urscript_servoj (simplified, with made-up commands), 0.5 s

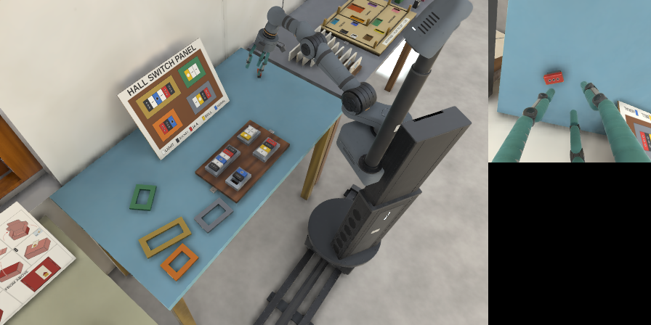R joints -42 26 67 29 -140 -89 120, 698 326 1027, 10 27 -96, -98 -14 -14, 64. Torso joints 841. Base. Camera -592 906 2219, 53 -22 -82, -36 -93 1
servoj([-0.7344, 0.4542, 1.1637, 0.5121, -2.4447, -1.5497, 2.0996])
rq_move(127)
set_torso([0.841])
set_base([0.000, 0.000, 0.0000])

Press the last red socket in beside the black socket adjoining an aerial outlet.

servoj([-0.5959, 0.3220, 1.2371, 0.4328, -2.4510, -1.5381, 2.1294])
set_base([0.000, 0.000, 0.0001])
